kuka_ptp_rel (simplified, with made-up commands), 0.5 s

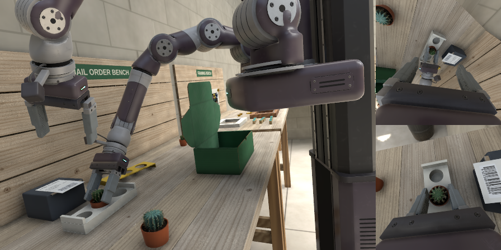R joints -26 73 17 61 93 32 44, 523 161 47, 16 66 -74, 97 -24 0, 49. L joints 24 16 42 82 41 41 -143, 487 276 245, 27 -35 -90, 96 10 26, 94. Torso joints 858. Base. Camera 151 720 301, 18 -97 -15, -98 -16 -13

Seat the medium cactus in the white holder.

R: PTP_REL {A1 0.04, A2 -0.20, A3 0.18, A4 0.18, A5 0.14, A6 0.02, A7 -0.21}
R: GRIP(64.2)
L: PTP_REL {A1 0.00, A2 -0.08, A3 0.03, A4 0.07, A5 0.03, A6 -0.03, A7 -0.04}
